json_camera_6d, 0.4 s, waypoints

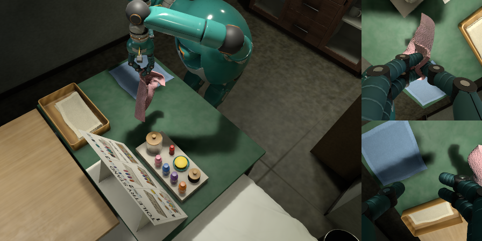R -145 -338 1117, -4 58 81, 35 77 -53, 45, tips 0 -32 145, 12 31 146, -12 30 146. L -141 -184 998, -6 58 81, -100 -4 -5, 0, tips 0 6 146, 12 -6 147, -12 -6 147. Base. Camera 1057, 5 -58 -81
{"right": {"position": [-0.145, -0.338, 1.117], "rotation": [0.934, -0.265, 0.240, 0.355, 0.769, -0.532], "gripper": 0.045, "thumb": [0.000, -0.032, 0.145], "index": [0.012, 0.031, 0.146], "middle": [-0.012, 0.030, 0.146]}, "left": {"position": [-0.141, -0.184, 0.998], "rotation": [-0.001, 0.813, -0.583, -0.998, -0.035, -0.048], "gripper": 0.000, "thumb": [0.000, 0.006, 0.146], "index": [0.012, -0.006, 0.147], "middle": [-0.012, -0.006, 0.147]}, "base": [0.000, 0.000, 0.000]}

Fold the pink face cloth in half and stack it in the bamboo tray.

{"right": {"position": [-0.149, -0.366, 1.129], "rotation": [0.968, -0.177, 0.180, 0.249, 0.792, -0.557], "gripper": 0.045, "thumb": [0.000, -0.032, 0.145], "index": [0.012, 0.031, 0.147], "middle": [-0.012, 0.030, 0.147]}, "left": {"position": [-0.142, -0.194, 0.989], "rotation": [-0.002, 0.812, -0.584, -0.998, -0.035, -0.046], "gripper": 0.000, "thumb": [0.000, -0.017, 0.133], "index": [0.012, 0.012, 0.139], "middle": [-0.012, 0.010, 0.139]}, "base": [0.000, 0.001, 0.000]}
